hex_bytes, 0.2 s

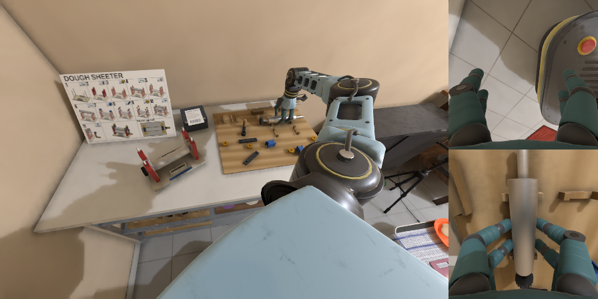R 302 518 621, 0 100 0, 16 0 -99, 29, tips 18 -22 130, 19 23 131, -19 24 131, -19 -22 130. L -238 981 -251, 0 100 0, 72 0 70, 112, tips 19 66 131, 19 -66 131, -19 -66 131, -19 66 131. Base. Head -44 52. Camera 1355, 0 78 62, 100 0 0

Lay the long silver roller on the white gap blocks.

7F9806798800800800DF4800800800800800800800800800800800800800800800800800800000800800800800800800800800800800800800800800800800800
